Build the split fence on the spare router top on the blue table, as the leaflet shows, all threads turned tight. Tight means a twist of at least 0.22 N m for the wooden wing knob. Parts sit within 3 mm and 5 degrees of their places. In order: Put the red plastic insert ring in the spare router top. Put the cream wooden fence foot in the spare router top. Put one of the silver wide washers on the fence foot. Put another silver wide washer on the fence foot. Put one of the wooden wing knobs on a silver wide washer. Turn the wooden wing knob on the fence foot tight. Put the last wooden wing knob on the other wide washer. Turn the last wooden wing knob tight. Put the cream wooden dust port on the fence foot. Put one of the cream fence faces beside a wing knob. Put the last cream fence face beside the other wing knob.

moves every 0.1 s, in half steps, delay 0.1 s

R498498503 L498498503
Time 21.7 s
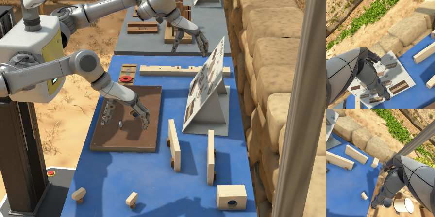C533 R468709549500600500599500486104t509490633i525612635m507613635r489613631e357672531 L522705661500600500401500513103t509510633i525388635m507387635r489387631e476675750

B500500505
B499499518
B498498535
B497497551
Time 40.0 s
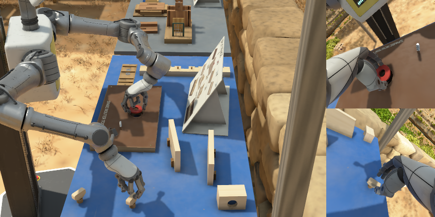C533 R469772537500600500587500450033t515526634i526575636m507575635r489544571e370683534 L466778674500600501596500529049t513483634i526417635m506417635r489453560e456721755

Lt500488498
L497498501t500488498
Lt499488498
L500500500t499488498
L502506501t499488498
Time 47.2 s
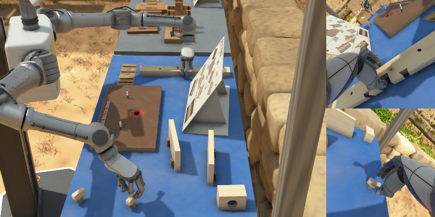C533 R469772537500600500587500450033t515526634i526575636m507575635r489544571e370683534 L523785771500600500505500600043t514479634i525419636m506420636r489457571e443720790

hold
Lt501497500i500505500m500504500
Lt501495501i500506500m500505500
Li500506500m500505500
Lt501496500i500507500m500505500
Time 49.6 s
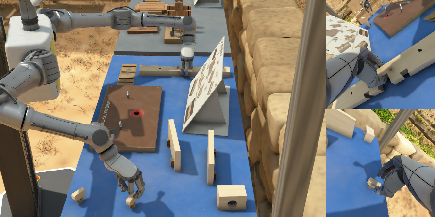C533 R469772537500600500587500450033t515526634i526575636m507575635r489544571e370683534 L523785771500600500505500600024t515470634i526430636m507430635r489454561e443720790

L494476501t503474491e503482502
L494456501t503474491
L492434502t503474491
L482422502t503474491
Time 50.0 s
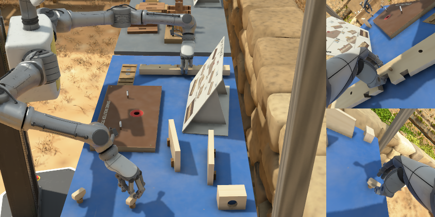C533 R469772537500600500587500450033t515526634i526575636m507575635r489544571e370683534 L523781771500600500505500600024t515470634i526430635m507430635r489453560e443717792

L458424508500504500500t503474492
L433434512499506502500t503474492
L410452518499508502500t503474492e429478582
L394464519497508501500t503474491e420482583
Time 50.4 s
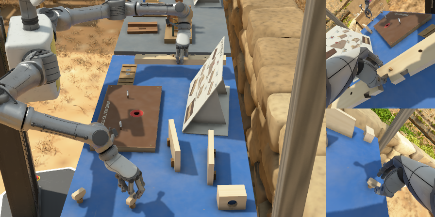C533 R469772537500600500587500450033t515526634i526575636m507575635r489544571e370683534 L515767772500600501507499600024t515471634i526430635m507430635r489453560e435711803

L385474518499510502500t503474491e415480577
L383476514499512502500t503473491e418478565
L385476498499518502500t503473491
L388476478498524503500t503473491
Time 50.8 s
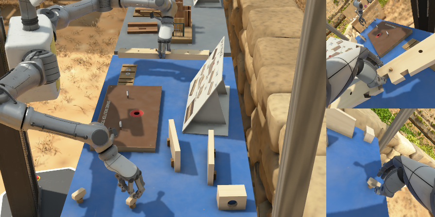C533 R469772537500600500587500450033t515526634i526575636m507575635r489544571e370683534 L493761775501600501515499599024t515471634i526430635m507430635r489453560e416706820

L399480452498532503500t503473491
L414482431499536502500t503473491
L432486416499540502500t503473491e517496490
L446488409499542502500t503473491e539500479
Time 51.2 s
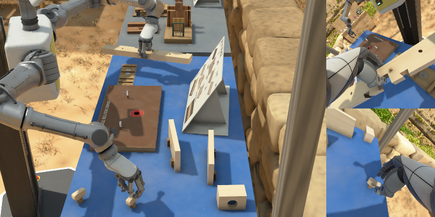C533 R469772537500600500587500450033t515526634i526575636m507575635r489544571e370683534 L472758766501600501535499594024t515471634i526430635m507430635r489453560e407704826

L458490403499542502500t503473491e556504468
L465492403499540502500t503473491
L472492400499540502500t503473491
L478494399499540502500t503473491
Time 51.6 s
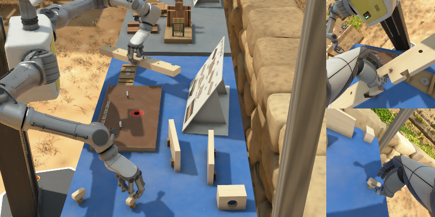C533 R469772537500600500587500450033t515526634i526575636m507575635r489544571e370683534 L463756746500600500561499579024t515471634i526430635m507430635r489453560e416705820

L479494398500540500500t503473491
L479494398500540500500t503473491i497514496e577510424
L478492399498540499500t503473491m500511496e573502419
L478494399497540501500t503473491e571504408
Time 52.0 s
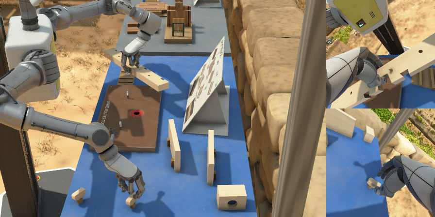C533 R469772537500600500587500450033t515526634i526575636m507575635r489544571e370683534 L459756724500600501581500558024t515471634i526430635m507430635r489453560e432708806

L478494399500538500500t503473491e567504403
L480492399498538499500t503473491m499511496e562500397
L478494399498540499500t503473491
L478492399498540499500t503473491
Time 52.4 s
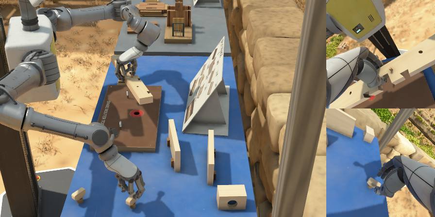C533 R469772537500600500587500450033t515526634i526575636m507575635r489544571e370683534 L455755703500600500595500533024t515471634i525430636m507430635r489453560e447708786

L479496400500540500500t503473491
L480502406500538500500t503473491
L483522427498528499500t503473491e519514406
L487542452498518499500t503473491e508524440
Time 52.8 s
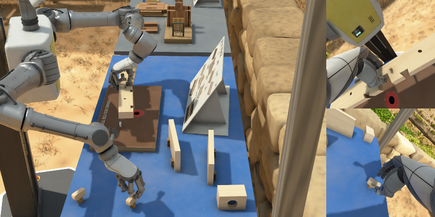C533 R469772537500600500587500450033t515526634i526575636m507575635r489544571e370683534 L452756681499600501600501504024t515471634i525430636m507430635r489453560e456709761

L492548480498508499500t503473491i499514496e502526470
L495538497t503473491
L498520503t503473491
Lt503473491
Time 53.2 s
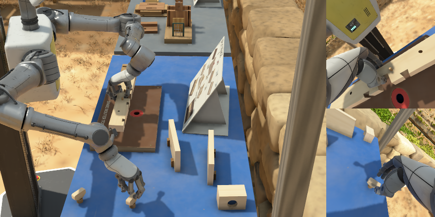C533 R469772537500600500587500450033t515526634i526575636m507575635r489544571e370682534 L450765675499600500600501495024t515471634i526430636m507430635r489453560e457714753

L499496502499500497500t503473491
Lt503473491
Lt503473491
L500498500501500498500t503473491
